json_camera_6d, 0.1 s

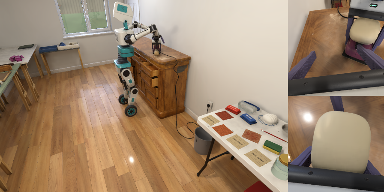R 188 -676 2446, 7 62 78, 100 0 -9, 98. L 244 -796 2490, 38 88 -26, -88 27 -38, 128. Base. Camera 1669, -4 -86 -52
{"right": {"position": [0.188, -0.676, 2.446], "rotation": [0.054, -0.783, 0.619, 0.996, 0.000, -0.087], "gripper": 0.098}, "left": {"position": [0.244, -0.796, 2.490], "rotation": [0.270, -0.381, -0.884, -0.883, 0.269, -0.385], "gripper": 0.128}, "base": [0.000, 0.000, 0.000]}

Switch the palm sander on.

{"right": {"position": [0.187, -0.675, 2.447], "rotation": [0.058, -0.780, 0.623, 0.996, 0.005, -0.086], "gripper": 0.088}, "left": {"position": [0.244, -0.810, 2.503], "rotation": [0.271, -0.381, -0.884, -0.882, 0.270, -0.387], "gripper": 0.128}, "base": [0.000, 0.000, -0.001]}
